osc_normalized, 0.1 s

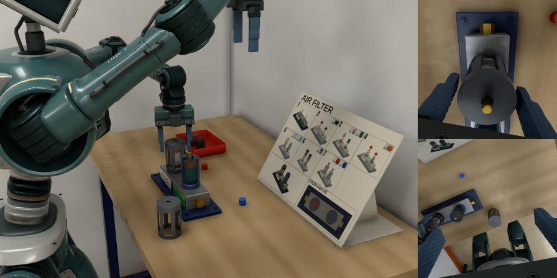R 479 -27 477, 0 0 -100, 0 -100 0, 110. L 351 245 130, 0 0 -100, 100 -5 0, 68. Base. Camera 156 -1096 674, 20 91 -36, 98 -22 -1

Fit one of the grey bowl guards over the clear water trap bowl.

[0.000, 0.000, 0.000, 0.000, 0.000, 0.000, -1.00, 0.000, 0.000, 0.000, 0.000, 0.000, 0.000, -0.33, 0.000, 0.000, 0.000]
